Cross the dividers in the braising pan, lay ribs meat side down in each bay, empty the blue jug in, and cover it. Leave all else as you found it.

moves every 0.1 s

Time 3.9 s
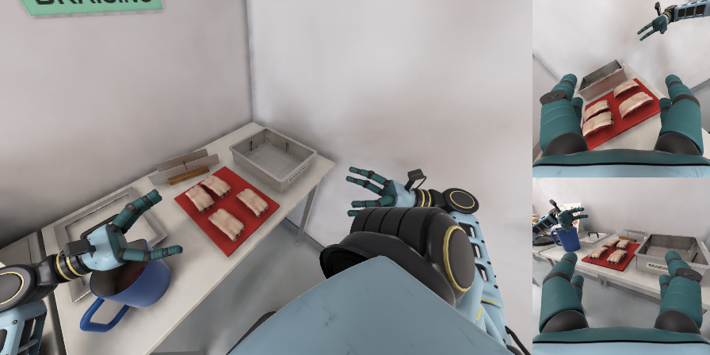C546 R562592330404507528528504596112t519434631i519566631m481566631r481434631e585599245 L445588302582507556549543424112t519566631i519434631m481434631r481566631e417609201

B500498507
B501498507
B501498507
B501497508
B501497508
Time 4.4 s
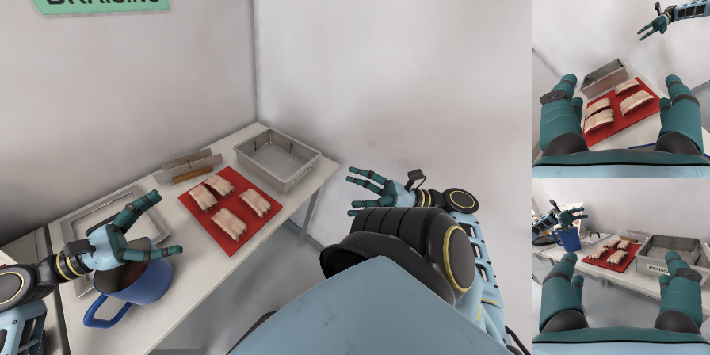C546 R562592330404507528528504596112t519434631i519566631m481566631r481434631e585599245 L445587302582507557549543424112t519566631i519434631m481434631r481566631e417609201

B501497508
B500498509
B500498509
B501497509
B501497509
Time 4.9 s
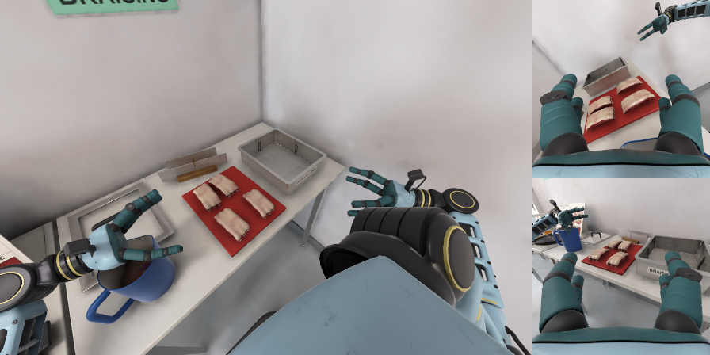C546 R562592330404507528528504596112t519434631i519566631m481566631r481434631e585599246 L445587303582507557549543424112t519566631i519434631m481434631r481565632e416609201

B501497509
Lr500502499 B501497509
B501497509
B501498509
B501498508
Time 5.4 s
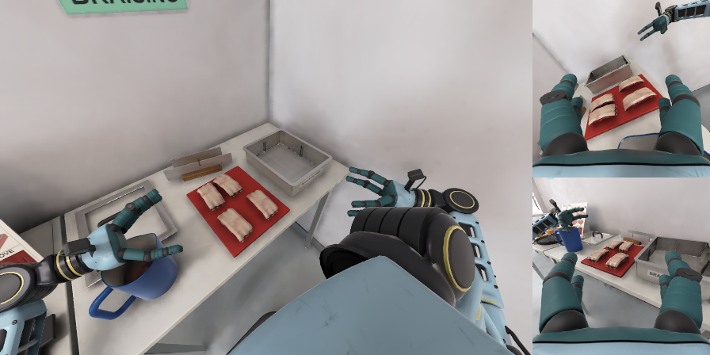C546 R562592330404507528528504596112t519434631i519566631m481566631r481434631e585599246 L445587302582507557549543424112t519566631i519434631m481434631r481565631e416609201

Lr500503499 B501497508
B501497508
B501498508
B500498508
B500498508
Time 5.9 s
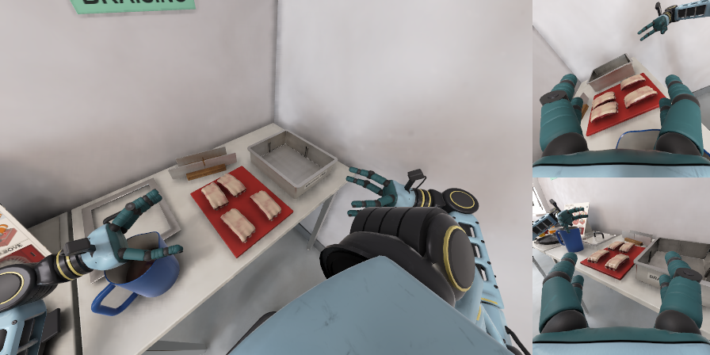C546 R562592330404507528528504596112t519434631i519566631m481566631r481434631e585599245 L446587302582507557549542424112t519566631i519434631m481434631r481566631e416609201

B501498507
B501498506
B501498506
B500498506
Lr500502498 B500498506
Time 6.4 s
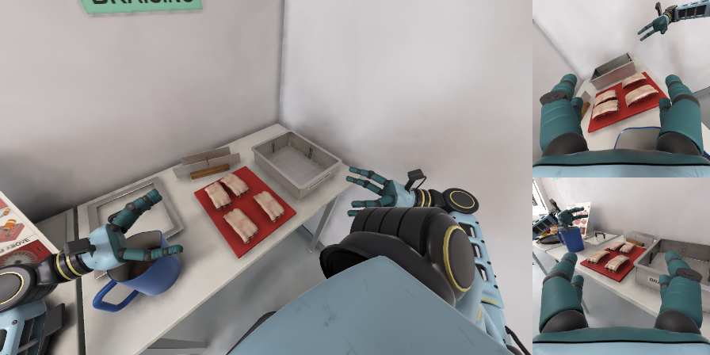C546 R562592330404507528528504596112t519434631i519566631m481566631r481434631e585599245 L446587302582507557549542424112t519566631i519434631m481434631r481566631e416609201

B500498505
Lr500503498 B501499504
B501499504
Lr500505498 B500499503
Lr500506498 B500499503
